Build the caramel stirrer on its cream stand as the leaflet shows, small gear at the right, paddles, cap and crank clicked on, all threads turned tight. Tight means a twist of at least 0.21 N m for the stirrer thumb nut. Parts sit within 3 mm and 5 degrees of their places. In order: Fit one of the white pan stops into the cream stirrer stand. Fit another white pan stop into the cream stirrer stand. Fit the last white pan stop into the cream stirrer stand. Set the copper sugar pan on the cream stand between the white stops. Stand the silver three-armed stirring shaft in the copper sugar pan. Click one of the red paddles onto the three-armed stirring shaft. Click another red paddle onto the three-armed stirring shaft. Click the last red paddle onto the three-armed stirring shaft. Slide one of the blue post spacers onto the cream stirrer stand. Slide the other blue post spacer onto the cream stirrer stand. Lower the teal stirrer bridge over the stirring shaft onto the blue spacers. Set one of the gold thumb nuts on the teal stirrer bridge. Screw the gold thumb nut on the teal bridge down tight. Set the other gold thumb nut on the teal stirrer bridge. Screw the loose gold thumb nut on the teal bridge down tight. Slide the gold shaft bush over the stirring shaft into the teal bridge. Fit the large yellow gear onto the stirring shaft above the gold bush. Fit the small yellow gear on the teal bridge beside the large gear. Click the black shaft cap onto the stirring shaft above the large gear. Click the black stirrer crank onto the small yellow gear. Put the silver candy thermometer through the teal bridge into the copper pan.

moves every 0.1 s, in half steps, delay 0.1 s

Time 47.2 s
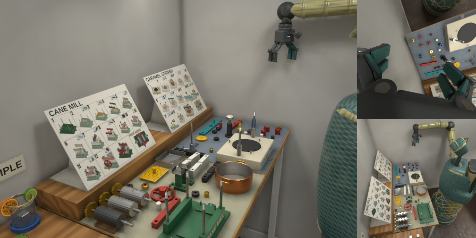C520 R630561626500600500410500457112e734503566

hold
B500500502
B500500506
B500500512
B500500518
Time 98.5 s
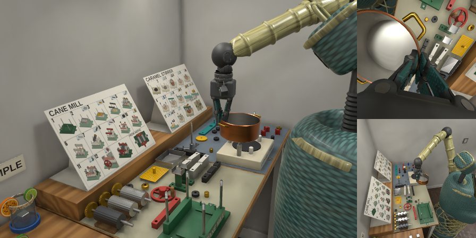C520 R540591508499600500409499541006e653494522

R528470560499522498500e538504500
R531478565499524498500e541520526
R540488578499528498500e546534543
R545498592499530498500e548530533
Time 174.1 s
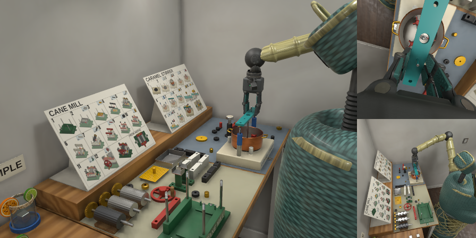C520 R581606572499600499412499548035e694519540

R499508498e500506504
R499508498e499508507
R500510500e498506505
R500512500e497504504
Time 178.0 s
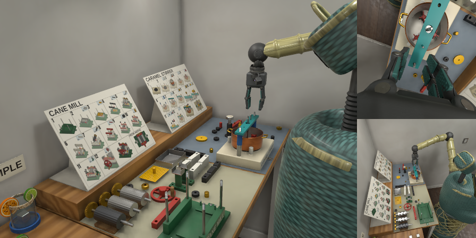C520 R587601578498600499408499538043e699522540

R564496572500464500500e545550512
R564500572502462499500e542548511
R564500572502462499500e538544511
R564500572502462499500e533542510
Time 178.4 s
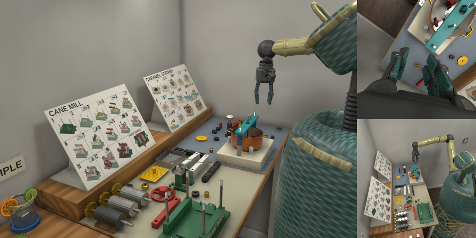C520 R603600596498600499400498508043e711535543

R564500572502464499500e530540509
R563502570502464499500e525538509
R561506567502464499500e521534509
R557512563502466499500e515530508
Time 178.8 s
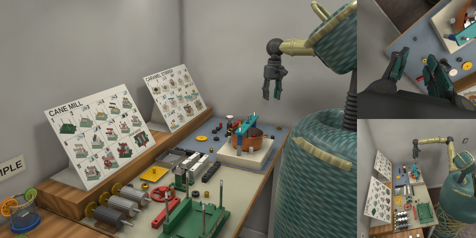C520 R617600611498600499402498480043e717544545

R552520558502468499500e514532509
R545530553502470499500e512532509
R541542546502470499500e510530510
R535552540502470499500e510532510
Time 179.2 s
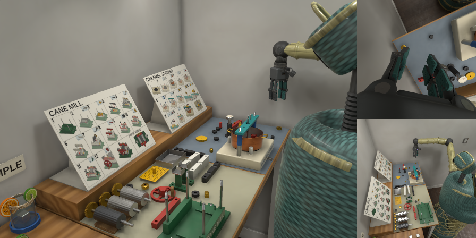C520 R628607623499600499409498458043e720551547

R530564534502470499500e511536512
R525574530502468499500e509538513
R520582524502466499500e508538511
R516588517502466499500e508538511
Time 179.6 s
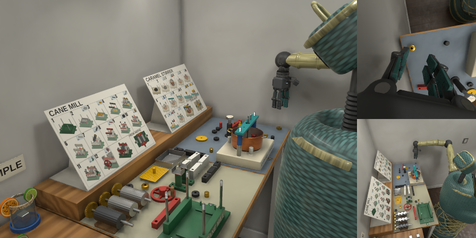C520 R634623630500600499422499437043e722559550

R509586509502466499500e507534510
R506580506503470501500
R503566501501482502500
R502550499500492500500
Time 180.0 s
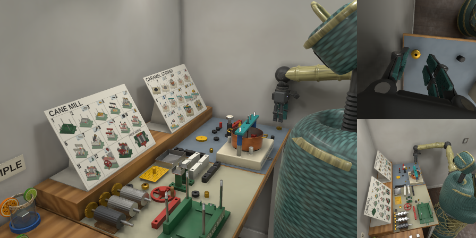C520 R635639632500600500436500423043e723564551

R499530498
hold
hold
hold
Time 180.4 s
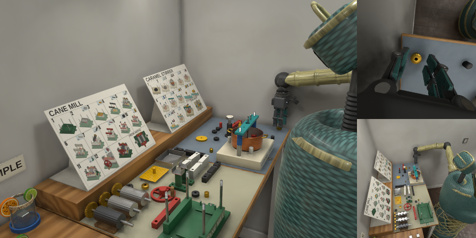C520 R635644632500600499438499422043e723566552

hold
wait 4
R499510498
R500522500
R498528501
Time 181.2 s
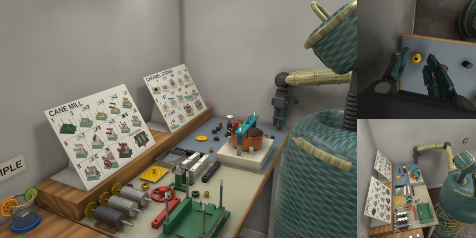C520 R635646632500600500438499422043e722567553

R498524501
R499514498
hold
hold
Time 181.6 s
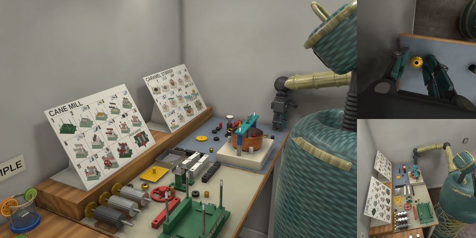C520 R635650632500600499438499422043e722567553

R500498500500500500474
hold
hold
hold
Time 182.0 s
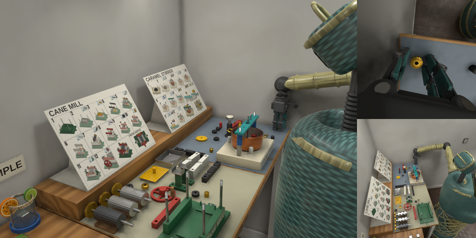C520 R635650632500600499438499422025e722567553

hold
hold
R497494499
R497478499502500499504e504502498
R496456497502498499500
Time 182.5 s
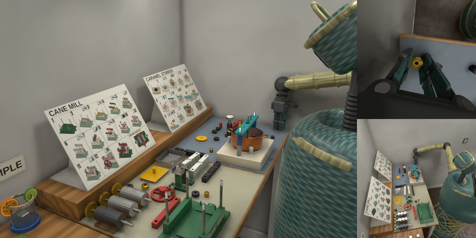C520 R635650632500600499438499422024e722567553

R494436494500488500500
R490422490500478500500
R482418483500474500500
R475418475498474501500e496478493
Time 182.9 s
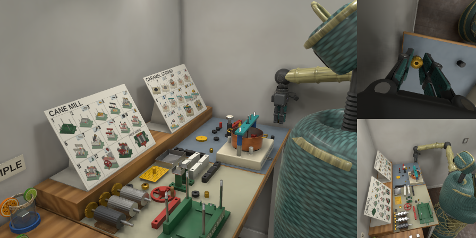C520 R634635631500600500447500415024e723563551

R469424467498472501500e495480496
R462432459500472500500e491476496
R451438451500472500500e486470496
R445444444499470498500e483470498
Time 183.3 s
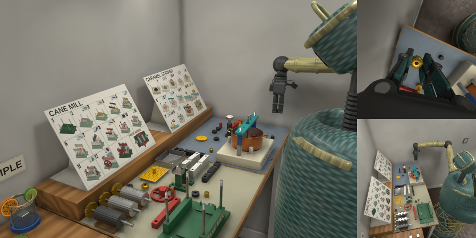C520 R626620623499600500466500406024e721558550

R437452438500468500500e479470500
R434458433498468501500e478470501
R431462428498468501500e474470503
R428464425498468501500e471470505
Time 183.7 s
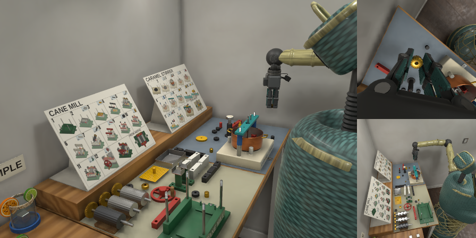C520 R613609609500600500489500401024e716551550

R426466426498466501500
R430468429498466501500
R434468433498470501500
R440472439498474501500e466474505
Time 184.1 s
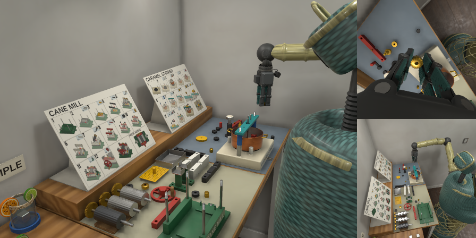C520 R600603596500600500512500401024e711545550

R450478450498484501500
R463484465
R481490481
R493496492501500502500
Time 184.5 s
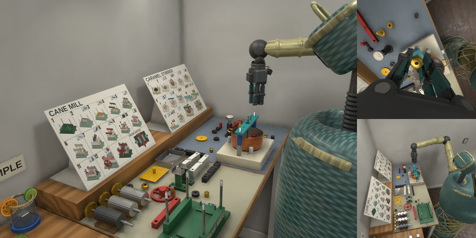C520 R588598584500600499524499403024e703538550

hold
hold
hold
hold
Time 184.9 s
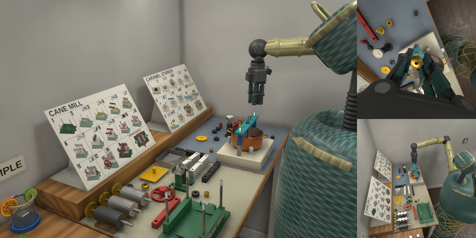C520 R588598584500600500524500403024e704539550

R500510500
R498520501
R498528501
R497530499
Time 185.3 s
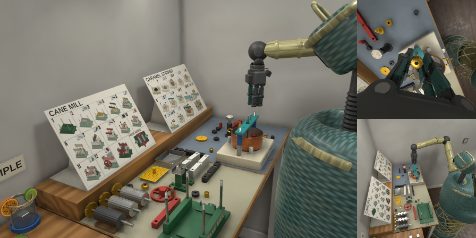C520 R588602584500600500524500403024e703539551

R499530498
R499530498e500514509
R499524498e500514509
R500520500
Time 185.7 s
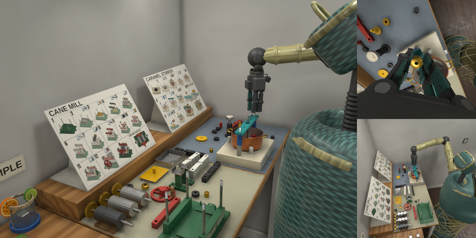C520 R588608584500600500524500403024e703542553

R500518500
R497514499500506500500
R497508499500542500500
R498504501500582500500e492478489
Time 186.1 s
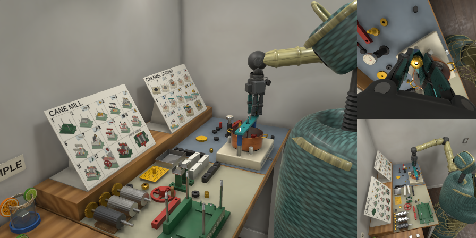C520 R588611584499600500511500401024e703541552

R498504501501600497500
R498502501501604497500e487468484
R498502501500604500500
R498502501500604500500e487464480
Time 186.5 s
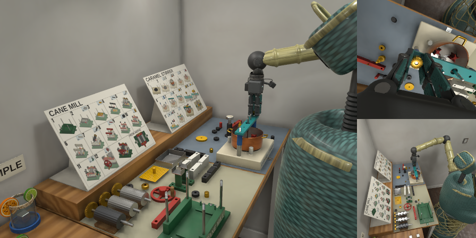C520 R588611584500600500440500420024e701535549

R498502501502604499500
R498502501499604498500e481458478
R498502501499606498500e479458477
R498502501502604499500e476454472
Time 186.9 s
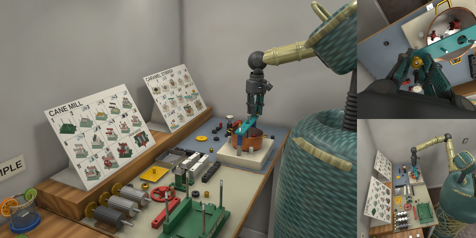C520 R588611584500600499401500486024e698526544

R498500501502604499500
R498500501502604499500e469448467
R498500501501604497500
R499500503499602498500e458446461
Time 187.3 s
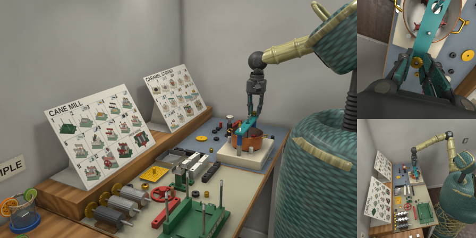C520 R588611584499600500420500560024e691515536

R498500501502602499500e455446458
R499498503501604497500e448444455
R499498503501604497500e440442453
R499498503502596499500
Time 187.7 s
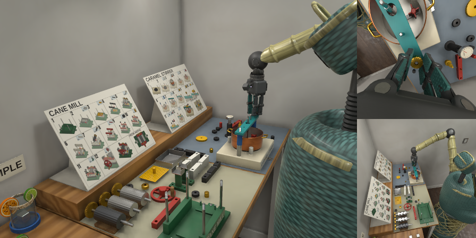C520 R588611584499600499485501599024e681503527

R499498503502560499500e459466470
hold
hold
R499498503500500500500
